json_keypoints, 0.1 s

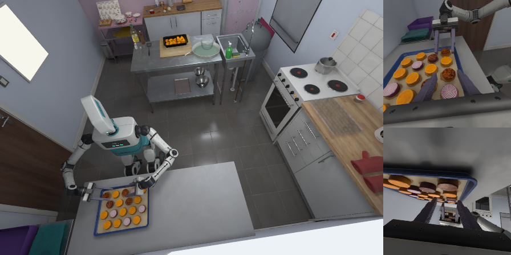R 492 -82 855, 15 87 -48, -99 16 -1, 64. L 489 57 854, 1 -84 -54, -100 -1 0, 64. Base. Camera 832 592 2138, -55 3 -83, 14 99 -5
{"right": {"points": [474.3, -185.5, 912.1, 533.3, -88.5, 854.8, 450.3, -74.8, 854.2]}, "left": {"points": [487.6, 158.0, 919.7, 446.9, 56.9, 854.3, 530.9, 57.8, 854.6]}, "base": [0.0, 0.0, 0.000]}

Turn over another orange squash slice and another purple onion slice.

{"right": {"points": [488.9, -160.3, 914.7, 532.8, -57.5, 854.0, 448.7, -56.2, 853.7]}, "left": {"points": [487.2, 186.3, 918.7, 446.3, 85.2, 853.4, 530.3, 86.1, 853.5]}, "base": [-0.1, 0.0, 0.000]}
